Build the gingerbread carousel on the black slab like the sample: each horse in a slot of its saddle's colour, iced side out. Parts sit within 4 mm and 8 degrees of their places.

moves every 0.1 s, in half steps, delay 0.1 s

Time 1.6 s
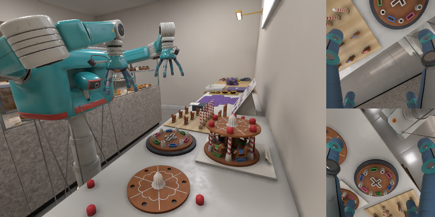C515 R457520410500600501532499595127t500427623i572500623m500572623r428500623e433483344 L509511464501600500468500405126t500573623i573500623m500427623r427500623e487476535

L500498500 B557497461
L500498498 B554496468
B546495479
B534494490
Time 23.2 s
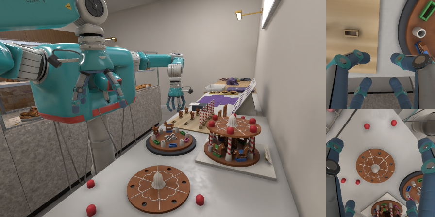C515 R458520355500600500545500589127t500427623i572500623m500572623r428500623e408480304 L517560473500600501529501404043t500529623i529500623m500472623r472500623e519491544

L549496600500504500500
L545496601500504500500
L542496604500504500500
L538494605500504500500
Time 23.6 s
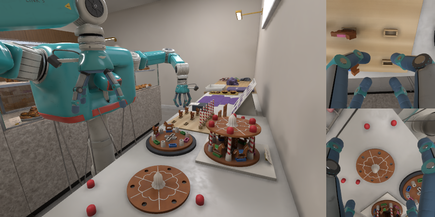C515 R458520355500600500545500589127t500427623i572500623m500572623r428500623e408480304 L528559494500600501526500404043t500529623i529500623m500472623r472500623e506482559

L534494605500504500500
L530496606
L526498607500502500500
L521500604500504500500
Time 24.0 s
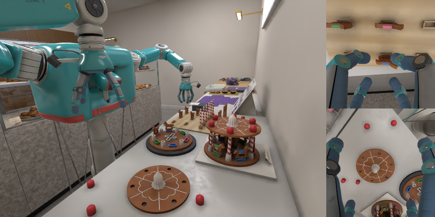C515 R458520355500600500545500589127t500427623i572500623m500572623r428500623e408480304 L536559517500600500524500403043t500529623i529500623m500472623r472500623e494474568

L515506581
L509510553
L503508526
hold
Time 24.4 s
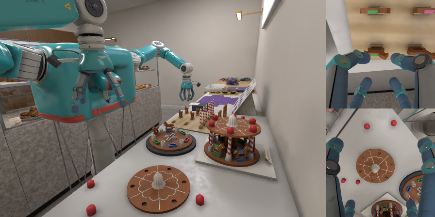C515 R458520355500600500545500589127t500427623i572500623m500572623r428500623e408480304 L539560534500600500523500403043t500529623i529500623m500472623r472500623e488470570

L498498500
hold
L498500500t500496500i495500500m500504500r504500500
L498516500t500497499i495500498m500504499r504500499
L498534500t500494498i490500497m500509497r509500497
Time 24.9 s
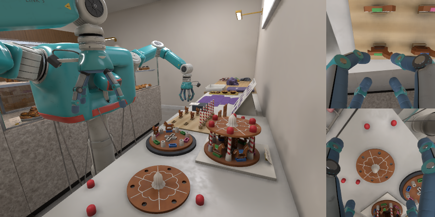C515 R458520355500600500545500589127t500427623i572500623m500572623r428500623e408480304 L539561535500600500523500403042t500528623i528500623m500472623r472500623e487470570

L498548502498498498500t500499500i498500500m500501500r501500500
L498554502t500497500i495500499m500505499r504500499
L498548502t500500502i502500502m500499502r499500502
L498538500t500499500i497500500m500502500r502500500
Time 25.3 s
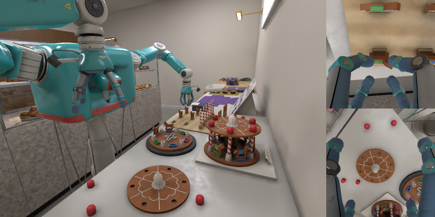C515 R458520355500600500545500589127t500427623i572500623m500572623r428500623e408480304 L539571536501600499523499403034t500524622i522500622m500477622r477500622e491474570

L500528500t500501500i502500501m500498501r498500501
L500522500
L498512500
hold
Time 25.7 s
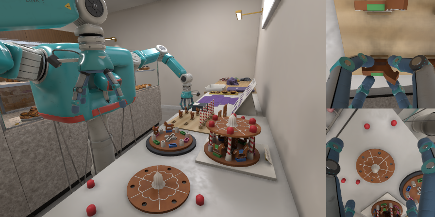C515 R458520355500600500545500589127t500427623i572500623m500572623r428500623e408480304 L539578536501600499523499403033t500524623i522500623m500477623r477500623e493478569

hold
Lt500497500i496500500m500504500r503500500
Lt500496500r504500500
Li495500500m500505500r504500500
Lt500496500i495500500m500505500r504500500
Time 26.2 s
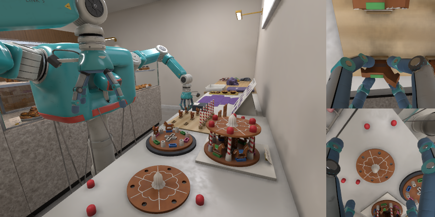C515 R458520355500600500545500589127t500427623i572500623m500572623r428500623e408480304 L539579536501600499523499403029t500521623i520500623m500479623r479500623e493479569

Lt500496500i495500500m500505500r504500500
Li495500500m500505500r504500500
Lt500496500i495500500m500505500r505500500
Lt500496500i495500500m500505500r505500500
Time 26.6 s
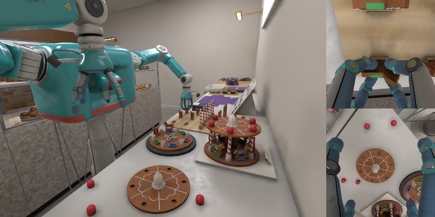C515 R458520355500600500545500589127t500427623i572500623m500572623r428500623e408480304 L539579536501600499523499403019t500517623i515500623m500484623r483500623e493479569

Li495500500m500505500r505500500
Lt500496501i499500500m500501500r505500500
Lt500496500i500500499m500500499r500500499
Lt500500499i496500498m500504498r502500499
Lt500497497i490500495m500510495r507500496
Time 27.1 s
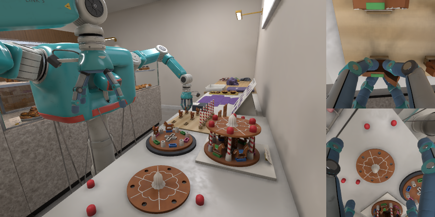C515 R458520355500600500545500589127t500427623i572500623m500572623r428500623e408480304 L539579536501600499523499403013t500513624i514500624m500486624r486500624e493479569

Lt500496497i488500495m500512495r510500495
L500494500i490500496
L500480500m500509496r508500497
L500462498m500509496
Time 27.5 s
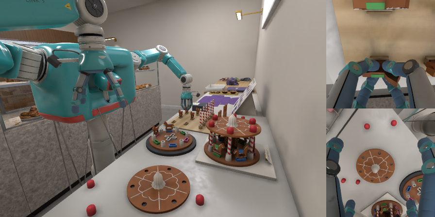C515 R458520355500600500545500589127t500427623i572500623m500572623r428500623e408480304 L539579536501600499523499403011t500513622i512500623m500488623r488500622e493479569

L501444485500504500500
L504434469502512500500i490500495
L507426445504528497500
L509428425505546495500
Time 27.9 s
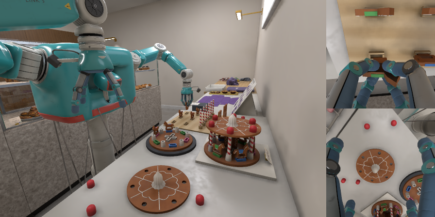C515 R458520355500600500545500589127t500427623i572500623m500572623r428500623e408480304 L540568532501600500520500402011t500513622i512500624m500488623r488500623e491474569

L509452406507562493500
L506482392507568494500e558532466
L501498387509570496500e570538453
L497498386511572494500
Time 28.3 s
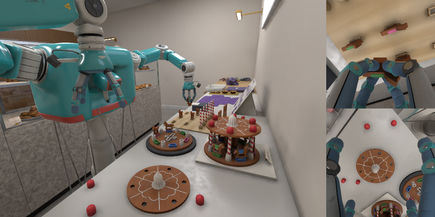C515 R458520355500600500545500589127t500427623i572500623m500572623r428500623e408481304 L542558513506600503479504402011t500513622i512500624m500488623r488500623e498477565

L489500388511570496500
L483500387511570496500
L479504388514570497500
L475504389514570497500
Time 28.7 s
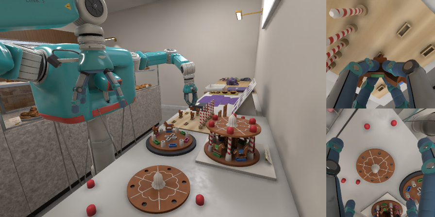C515 R458520355500600500545500589127t500427623i572500623m500572623r428500623e408481304 L540559489512599507433514427011t500513622i512500624m500488623r488500623e513486552

L468506392516568499500
L462506395516568499500e547522392
L458508396518570500500
L454508397518568500500
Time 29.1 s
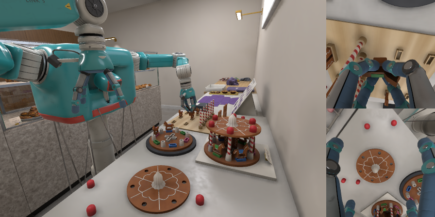C515 R458520355500600500545500589127t500427623i572500623m500572623r428500623e408481304 L534560465518598512406521472011t500513622i512500624m500488623r488500623e525493530

L449512400516556501500
L447516409513542502500
L458524435506526501500
L476530462
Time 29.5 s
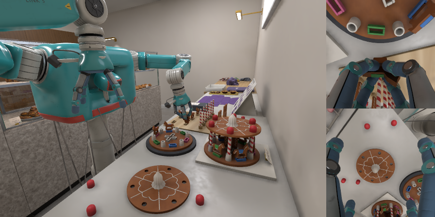C515 R458520354500600500545500589127t500427623i572500623m500572623r428500623e408480304 L524563444524596515404521516011t500513622i512500624m500488623r488500623e530497505

L489520486500502500500
L495506497
hold
hold
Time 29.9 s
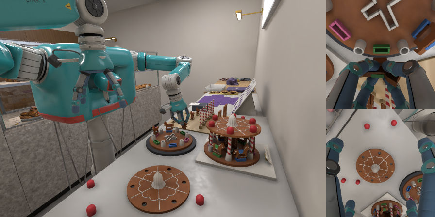C515 R458520355500600500545500589127t500427623i572500623m500572623r428500623e408480304 L521568439524596515404521521011t500513622i512500624m500488623r488500623e529501498

L499508506498500502500
L498518509
L497518507498502502500
L496512501
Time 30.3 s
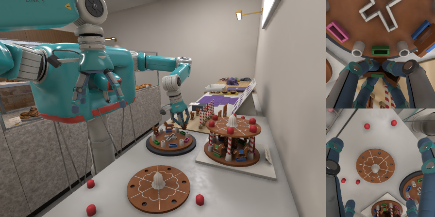C515 R458520355500600500545500589127t500427623i572500623m500572623r428500623e408480304 L521570439523596515404520521011t500513622i512500624m500488623r488500623e529502499

L493508497
L491506496
L493504497498500502500
L496502499495500507500
